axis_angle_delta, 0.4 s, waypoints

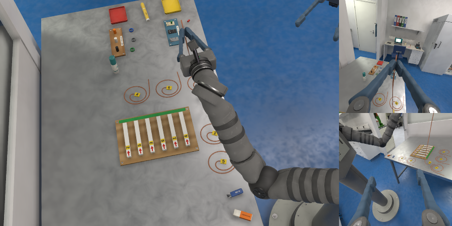R 349 -307 286, 17 89 -43, 98 -21 -6, 124. L 716 -15 422, 63 -77 -10, -77 -64 0, 0. Camera 340 752 1326, 28 -45 -85, -91 -42 -8

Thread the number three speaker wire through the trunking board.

right position: 0.0 0.0 0.0
left position: 3.5 10.2 1.1; rotation: -0.62 -0.49 -0.61 1.0
